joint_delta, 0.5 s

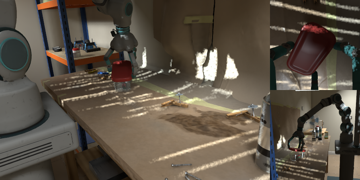R joints -33 11 22 92 13 40 56, 537 301 100, 14 26 -96, 85 -53 -2, 124, tips 0 -76 179, 60 34 179, -61 34 179. Camera 6 -638 358, 49 81 -33, 84 -54 -7

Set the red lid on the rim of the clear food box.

R479568482437433582571485t500509500i491493500m509493500
